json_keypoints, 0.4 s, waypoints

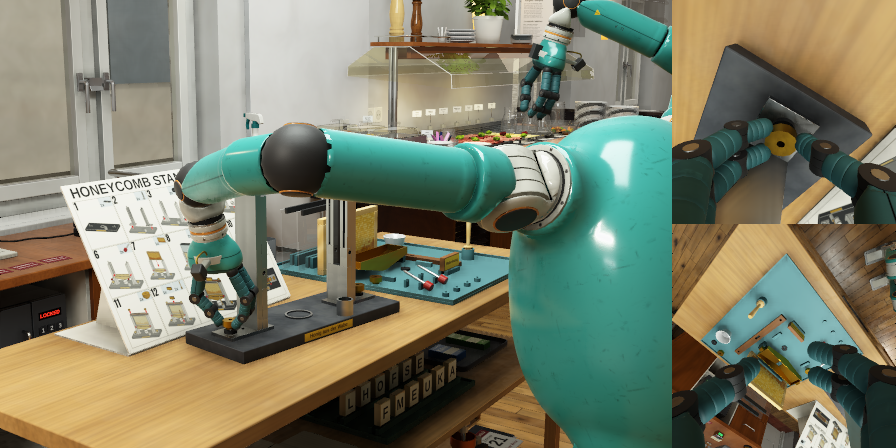R 428 -320 366, 26 15 -95, -90 40 -18, 38, tips 0 -28 145, 12 27 147, -12 27 147. L 421 466 54, 3 -23 -97, 82 56 -10, 18, tips 0 17 144, 12 -17 146, -12 -18 146. Base. Camera -744 1210 480, 75 -63 -19, -64 -77 0
{"right": {"points": [396.4, -338.3, 480.5, 454.3, -331.9, 371.5, 402.0, -308.3, 360.8], "thumb": [0.0, -28.2, 145.3], "index": [11.5, 27.0, 146.7], "middle": [-11.5, 27.4, 146.8]}, "left": {"points": [417.2, 493.6, 170.7, 436.5, 476.9, 51.9, 405.5, 455.8, 55.8], "thumb": [0.0, 17.2, 144.4], "index": [11.5, -17.1, 146.2], "middle": [-11.5, -18.2, 146.1]}, "base": [0.0, 0.0, 0.000]}

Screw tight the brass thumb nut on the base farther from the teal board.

{"right": {"points": [396.4, -338.2, 480.4, 454.2, -331.8, 371.5, 401.8, -308.2, 360.7], "thumb": [0.0, -27.9, 145.2], "index": [11.5, 26.6, 146.6], "middle": [-11.5, 27.7, 146.8]}, "left": {"points": [416.9, 491.9, 170.4, 430.7, 461.7, 54.6, 410.3, 467.7, 52.6], "thumb": [0.0, 12.0, 142.9], "index": [11.5, -12.7, 144.8], "middle": [-11.5, -13.8, 145.1]}, "base": [0.0, -0.1, 0.000]}
